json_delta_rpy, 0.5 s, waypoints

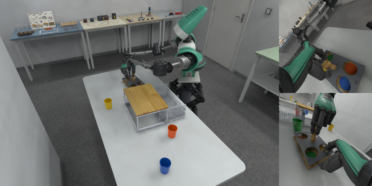R 541 57 48, -29 32 -90, 19 94 28, 40, tips 15 19 124, 24 74 125, 6 73 125, -10 41 66, -22 39 59. L 472 141 114, 0 1 -100, -14 99 1, 48, tips 15 -15 124, 24 -78 126, 6 -78 125, -10 -41 61, -22 -40 55. Base. Camera 156 1519 930, 15 -79 -59, -98 -17 -2

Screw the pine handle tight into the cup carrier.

{"right": {"position": {"x": -0.6, "y": -2.7, "z": -7.3}, "rotation": {"roll": -0.8, "pitch": 0.4, "yaw": -0.1}, "grip": 0.39, "thumb": {"thumb_x": 0.1, "thumb_y": -0.1, "thumb_z": 0.0}, "index": {"index_x": 0.0, "index_y": 0.6, "index_z": 0.7}, "middle": {"middle_x": 0.0, "middle_y": -4.3, "middle_z": 0.1}, "ring": {"ring_x": -0.1, "ring_y": -0.4, "ring_z": 0.3}, "little": {"little_x": 0.6, "little_y": 0.1, "little_z": -0.8}}, "left": {"position": {"x": -0.6, "y": -1.4, "z": -1.3}, "rotation": {"roll": -0.3, "pitch": 0.3, "yaw": 46.7}, "grip": 0.49, "thumb": {"thumb_x": -0.4, "thumb_y": -1.1, "thumb_z": 0.0}, "index": {"index_x": 0.0, "index_y": -0.2, "index_z": 0.0}, "middle": {"middle_x": 0.0, "middle_y": 0.1, "middle_z": 0.0}, "ring": {"ring_x": 0.1, "ring_y": 0.2, "ring_z": 4.0}, "little": {"little_x": 1.4, "little_y": 1.8, "little_z": 2.3}}}
